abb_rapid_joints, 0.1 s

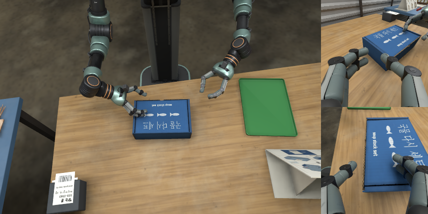R joints 9 7 91 61 -93 7, 473 -89 98, 4 81 -58, 100 -2 5, 76, tips 0 -45 146, 12 44 146, -12 52 146. L joints -24 28 116 81 -36 28, 454 187 136, 69 -64 -34, -68 -73 0, 24, tips 0 21 146, 12 -20 147, -12 -20 147. Torso joints 770. Base. Camera 904 24 922, -44 -4 -90, 1 100 -5
T_ROB_R: MoveAbsJ [8.7,6.9,91.5,61.2,-93.4,6.6], vmax, fine, tool0;
T_ROB_R: g_MoveTo 75.8;
T_ROB_R: Set_thumb [0.0,-45.2,145.7];
T_ROB_R: Set_index [11.5,43.7,146.2];
T_ROB_R: Set_middle [-11.5,51.8,146.1];
T_ROB_L: MoveAbsJ [-24.2,27.8,116.0,80.8,-35.7,28.4], vmax, fine, tool0;
T_ROB_L: g_MoveTo 24.2;
T_ROB_L: Set_thumb [0.0,21.2,145.7];
T_ROB_L: Set_index [11.5,-20.0,146.9];
T_ROB_L: Set_middle [-11.5,-20.1,147.1];
Set_torso [770.0];
Set_base [0.0,0.0,0.0];

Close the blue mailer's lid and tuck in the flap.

T_ROB_R: MoveAbsJ [9.0,6.6,89.8,60.7,-94.4,7.4], vmax, fine, tool0;
T_ROB_R: g_MoveTo 60.9;
T_ROB_R: Set_thumb [0.0,-45.4,145.6];
T_ROB_R: Set_index [11.5,44.1,146.2];
T_ROB_R: Set_middle [-11.5,34.8,147.1];
T_ROB_L: MoveAbsJ [-24.0,27.6,115.9,80.5,-35.9,28.6], vmax, fine, tool0;
T_ROB_L: Set_thumb [0.0,20.9,145.6];
T_ROB_L: Set_index [11.5,-20.8,146.7];
T_ROB_L: Set_middle [-11.5,-20.2,147.1];
Set_base [0.0,0.1,0.0];
